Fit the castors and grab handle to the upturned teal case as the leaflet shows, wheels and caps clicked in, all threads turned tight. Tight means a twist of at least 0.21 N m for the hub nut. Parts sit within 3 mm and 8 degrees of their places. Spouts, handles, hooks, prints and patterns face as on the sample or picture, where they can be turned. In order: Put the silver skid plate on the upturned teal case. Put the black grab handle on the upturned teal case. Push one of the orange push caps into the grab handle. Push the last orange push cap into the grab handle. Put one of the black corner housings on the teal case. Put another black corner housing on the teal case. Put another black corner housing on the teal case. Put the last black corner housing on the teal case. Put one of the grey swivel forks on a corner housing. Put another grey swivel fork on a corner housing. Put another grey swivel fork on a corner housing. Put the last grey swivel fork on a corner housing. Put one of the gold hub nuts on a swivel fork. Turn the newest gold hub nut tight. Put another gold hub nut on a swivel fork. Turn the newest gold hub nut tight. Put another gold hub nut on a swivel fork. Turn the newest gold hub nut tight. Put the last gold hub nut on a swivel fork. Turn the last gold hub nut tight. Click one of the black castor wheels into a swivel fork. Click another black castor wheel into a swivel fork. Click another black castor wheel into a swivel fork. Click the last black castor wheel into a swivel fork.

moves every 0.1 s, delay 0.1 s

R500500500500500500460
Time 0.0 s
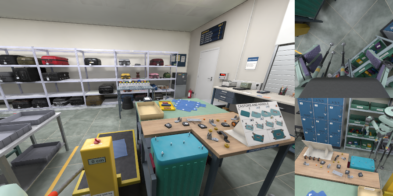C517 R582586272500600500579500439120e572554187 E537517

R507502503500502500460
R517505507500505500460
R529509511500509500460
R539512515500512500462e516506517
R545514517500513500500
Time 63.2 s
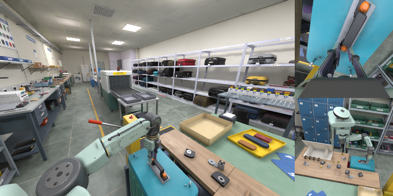C517 R506628364500600500444500417024e443579301 E537517

hold
hold
hold
R500501500
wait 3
R500486500
R502473501500500500540e504485501
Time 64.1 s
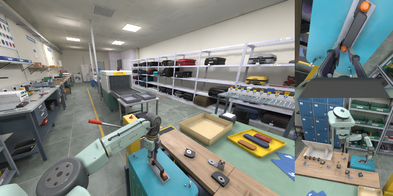C517 R506628364500600500444500417024e443580301 E537517

R515470504500500500540e513481509
R530476507500500500540e522484518
R544488511500500500540e530490526
R553495513500500500536e537494531
R556500513e541496531
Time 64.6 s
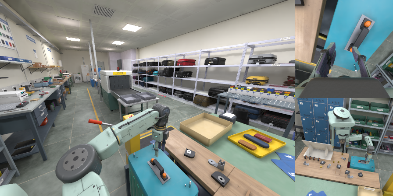C517 R520617367500600500444500417053e451573307 E537517

R556500514e543496528
R557500514e545497526
R556501514e547499524
R556501514e548500521
R554500513e549500518
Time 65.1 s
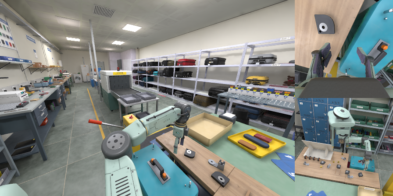C517 R549617374500600499444499417076e474571321 E537517

R544500511e540500512
R530500508
R516500505
R507500502
hold
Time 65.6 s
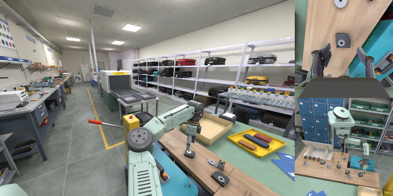C517 R566616378500600500444499417076e493571327 E537517

hold
R500500500
hold
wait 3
R500511500
R501521500
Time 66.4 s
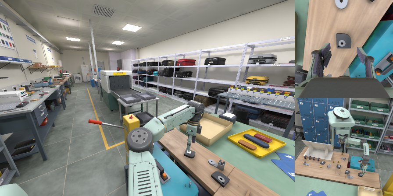C517 R567616378500600500444500417076e493571327 E537517

R501528500
R500527500e497511502
R500523500e497508501
R500517500500500500468
R500511500
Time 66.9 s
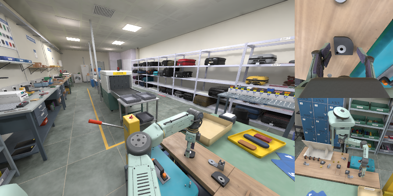C517 R567629378500600500444500417076e492577328 E537517

R500506500
R500502500
hold
hold
hold
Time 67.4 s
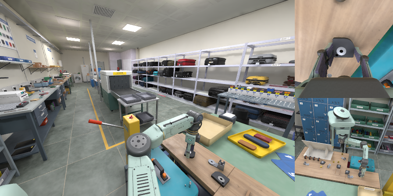C517 R567632378500600500444500417057e492578328 E537517

hold
R498488497500501500500
R494476493
R486469481500503500500e481483492
R478471470500505500500e470482488
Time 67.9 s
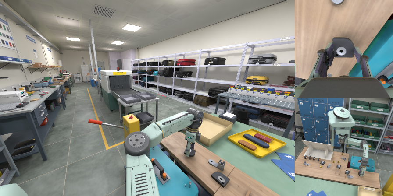C517 R565626376500600500443500418057e490576328 E537517

R471477461500507500500e460486484
R468484458499508500500e458493482
R467491455499508500500e457497480
R468495456499508500500e460499479
R467498456499508501500e460501477
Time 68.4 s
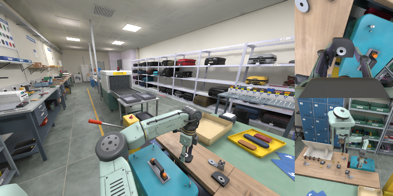C517 R550617355500600501433501425057e471570319 E537517

R467499456498508501500e462504476
R467500455498508500500e464505474
R467501455499508500500e464506471
R466501454499508500500e463497464
R466502455499508500500e464491458
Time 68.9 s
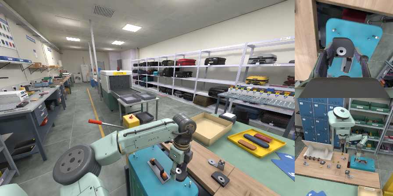C517 R533616333500600501424501436057e450572306 E537517

R467503456499508500500e468496458
R470505458499508500500e471508462
R476507466499506501500e476512470
R483508477499504501500e485511480
R491506488e492506489
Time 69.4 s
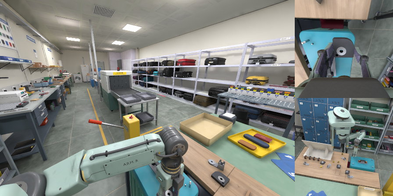C517 R518618313500600501416501445057e434573287 E537517

R496503495499501500500
hold
hold
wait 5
R500504499
R500507499
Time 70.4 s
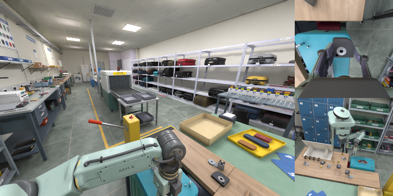C517 R516620311500600500416500446057e432575284 E537517

R500508500499500501500
R501508501498500503500
R502507501498500504500
R502507501498500503500
R502506501499500502500
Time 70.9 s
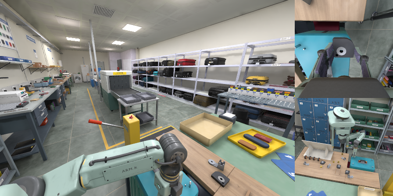C517 R517624311496600498416496446057e433575286 E537517

R501506501500500500500
R500505500502500497500
R499506499504500494500
R499508499e491510488
R499510499e496506495
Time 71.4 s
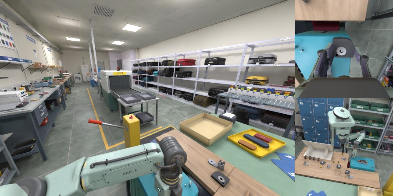C517 R517627311498600499416498446057e432578285 E537517

R500511500e499504500
R500511500e498504499
R500507500
hold
hold
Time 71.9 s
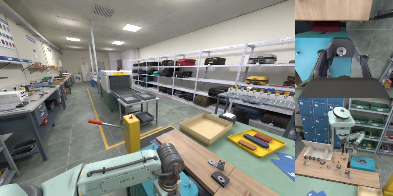C517 R516632311500600500416500446057e431580284 E537517

hold
R500500500500500500511
hold
hold
hold
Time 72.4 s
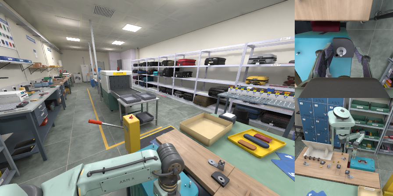C517 R516632311500600500416500446064e431580284 E537517

hold
hold
R502488499500499500500
R507475496500497500508
R520468490500493500500
R533470483500489500500e522465522
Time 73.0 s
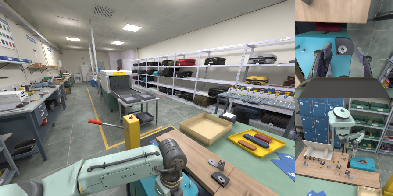C517 R518625310500600500417500444070e432578285 E537517

R543476478500485500500e530457526
R547483475500483500500e536457527
R549490473499482499500e542470534
R549494474499482499500e547490543
R549498475499482499500e554504549
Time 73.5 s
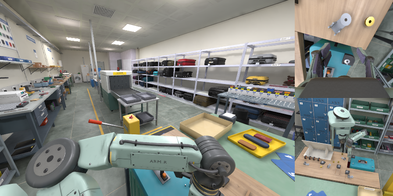C517 R541615298499600501436500423076e448559298 E537517

R549500474499483499500e560504545
R550500473500483499500e565503540
R549500473500482499500e568504534
R550500473500482499500e571506529
R549500474499482499500e570503519
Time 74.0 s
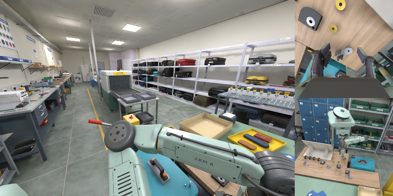C517 R566615284500600500463500407076e480559320 E537517

R548500473500482499500e569505513
R549500472500482499500e568501506
R548500472500482499500e566504501
R548500471500482500500e563498495
R546501471500482500500e560502491
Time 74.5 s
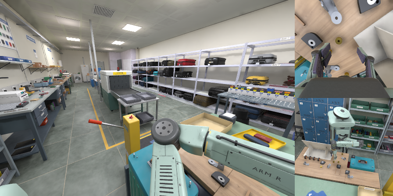C517 R591615269499600500493500400076e517560325 E537517

R546500469500482499500e559503487
R545501468500482499500
R542501470500483499500e549502481
R534502475500486499500e541510484
R523504483499491499500e527511490
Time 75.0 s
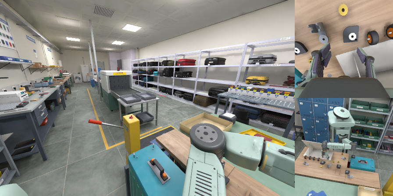C517 R613615253499600500524501403076e547560317 E537517

R513503491499495499500e514507495
R506501496e505502498
hold
R500500500
hold
hold
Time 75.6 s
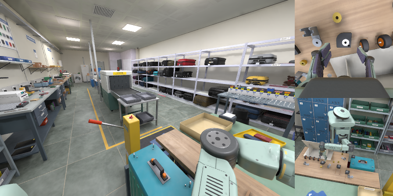C517 R618616249500600500530500405076e555563314 E537517

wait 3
R500511500
R500522500
R500528501501499500500
R500526501
R500523500e501508502
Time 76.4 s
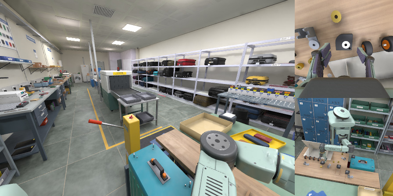C517 R618623250500600500531500405076e555567314 E537517

R500518500500500500468e500506502
R500511500e501505501
R500505500e500502501
hold
hold
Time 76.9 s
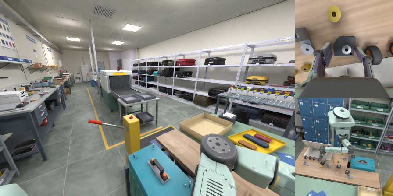C517 R618631250500600500531500405070e556570315 E537517

R500500500
hold
hold
R499486501
R496471504500499500500
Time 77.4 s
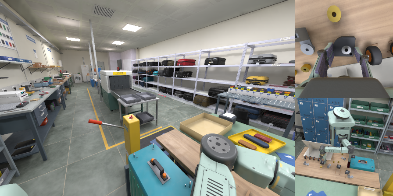C517 R618632250500600500531501405057e556570315 E537517

R487461513500495500500
R478462524500491500500e466481511
R469472534500487500500e454485516
R462485539500485500500e446493519
R458495541500483501500e441500519
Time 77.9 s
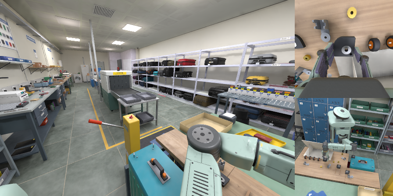C517 R610615259501600500542500409057e543562319 E537517

R456499540500483501500e439502515
R456501540500483501500e437504511
R455501540500483501500e436506507
R455501539500483501500e436507502
R454500539500483501500e436507497
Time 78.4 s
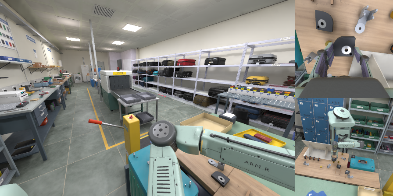C517 R588614279501600500567500426057e511564327 E537517

R454500538500483501500e436509493
R454500538500483501500e438511489
R455501538500484500500e442512484
R455501538500484500500e444511480
R454500538500483501500e445500473
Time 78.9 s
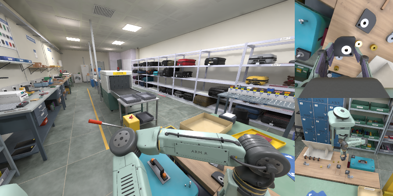C517 R567614297500600500584500446057e478569322 E537517

R454499538501483501500e450490467
R455500537501483501500e455495468
R455500537500483500500e461505471
R454500538500483500500e466506472
R454500537500484501500e471491468
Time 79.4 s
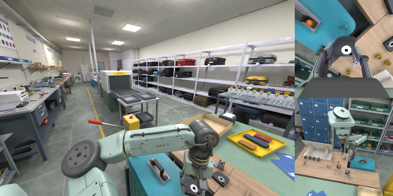C517 R541614319501600500597499477057e453570308 E537517

R454500538501484501500e476487469
R455500537501484501500e481495476
R454500538501483500500e484502481
R454500537500483500500e487505485
R454500537500483501500e490504488
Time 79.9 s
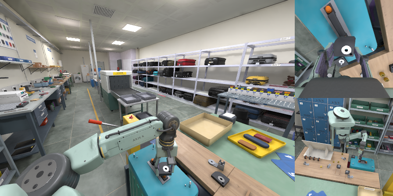C517 R517614339501600500600499506057e440569294 E537517

R454500538501483501500e494500491
R454501538501483501500e496500494
R455502537501483501500e498502498
R456505537501484500500e500504502
R458507536501485500500e501505504
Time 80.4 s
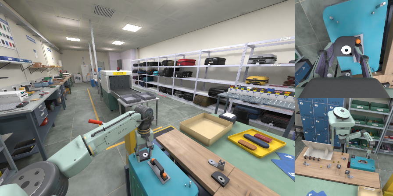C517 R493614358500600499593500536057e437570290 E537517

R466511529501488501500e502505505
R479512518501492501500e501505504
R490509510
R496504505500498500500
hold
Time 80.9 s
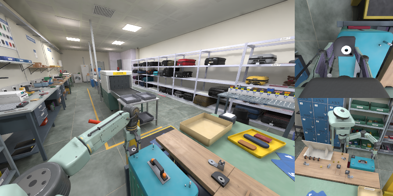C517 R478620371500600500585500553057e437573292 E537517

hold
hold
hold
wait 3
R500504500
R500508500
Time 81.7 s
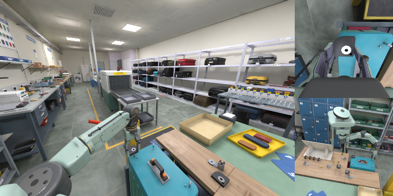C517 R478620371500600500585500553057e437573292 E537517

R500509500501500499500
R500508500502500497500
R499507499503500496500
R497507499503500497500
R498507499502500498500
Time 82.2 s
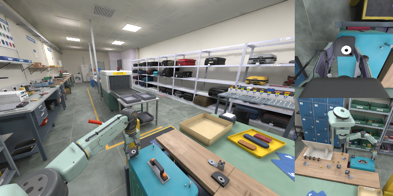C517 R478624371504600503585495553057e435577290 E537517

R499507499500500500500
R500506500497499503500
R501505501496499505500
R501507501497500505500
R501509501e503499504
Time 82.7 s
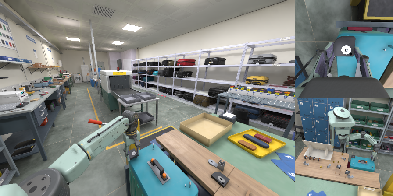C517 R478627371501600500584499554057e436578291 E537517

R500511500e500501500
R500510500
R500507500
hold
hold
